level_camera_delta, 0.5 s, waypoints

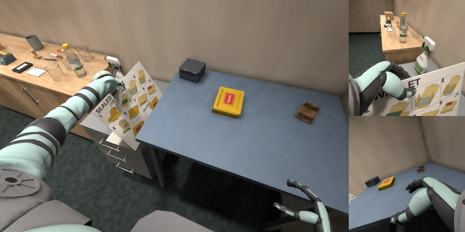R 292 507 124, -63 40 67, 73 -2 69, 70, tips 13 -2 104, 18 81 105, 3 81 105. L -297 545 662, 43 68 59, 90 -26 -35, 20, tips 13 -24 104, 18 -55 105, 4 -58 105. Base. Head 23 45. Camera 1396, -3 77 64, 100 4 0

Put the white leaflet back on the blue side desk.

R500500500500500500501t500500500i500500500m500500500 L500500500500500500493t500498501i500504501m500506500 E500500
